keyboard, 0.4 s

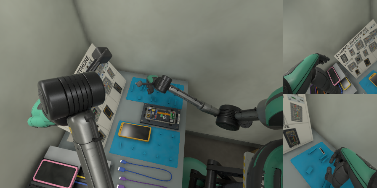R 33 727 509, -18 98 1, -10 -3 100, 4, tips 18 33 107, 18 61 108, 6 44 75, -10 40 66, -21 40 59. L -181 363 162, 0 100 0, 94 0 -35, 96, tips 15 12 123, 21 -106 124, 4 -106 125, -13 -107 122, -28 -104 102. Base. Camera 1617, -1 84 55, 100 1 0

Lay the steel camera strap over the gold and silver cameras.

R> a35 f6 w47 k1 e23 j4
